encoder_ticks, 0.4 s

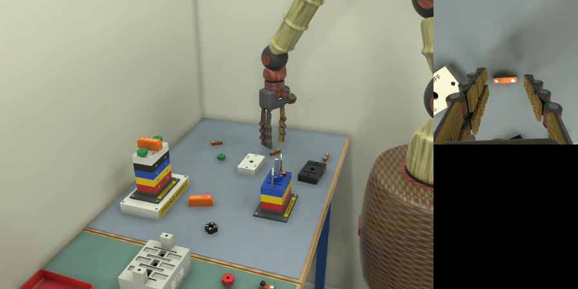R joints 33 18 36 91 0 35 4, 490 -297 56, 0 0 -100, -61 -80 0, 52. Torso joints 273. Camera 244 1006 705, 29 -84 -45, -95 -30 -5
2423,2255,2462,3083,2051,2442,2095,52,273

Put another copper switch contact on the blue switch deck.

2421,2254,2462,3083,2051,2442,2097,52,273
